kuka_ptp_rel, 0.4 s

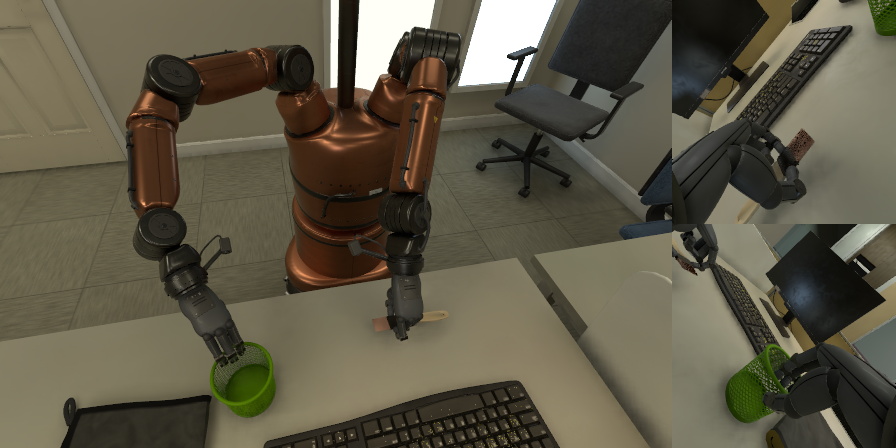R joints 47 60 42 67 0 23 -72, 667 -336 839, 31 16 -94, 83 43 35, 17, tips 13 24 105, 18 53 106, 3 53 105, -10 53 102. L joints -26 70 -15 68 -46 18 60, 654 -51 787, 1 -8 -100, -100 1 -1, 12, tips 14 -22 91, 14 -55 92, 5 -37 54, -9 -35 49. Torso joints 30. Camera 925 -224 1384, -67 14 -73, 19 98 1

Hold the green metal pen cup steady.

R: PTP_REL {A1 0.03, A2 0.05, A3 0.02, A4 -0.09, A5 0.00, A6 0.07, A7 -0.03}
R: GRIP(1.6)
R: SET_thumb({thumb_x 0.1, thumb_y 5.7, thumb_z 0.1})
R: SET_index({index_x 0.0, index_y -7.1, index_z 0.2})
R: SET_middle({middle_x 0.0, middle_y -6.2, middle_z 0.1})
R: SET_ring({ring_x 0.0, ring_y -7.4, ring_z 0.1})
L: PTP_REL {A1 2.33, A2 -6.86, A3 3.75, A4 6.06, A5 3.88, A6 -9.45, A7 3.05}
L: GRIP(0.0)
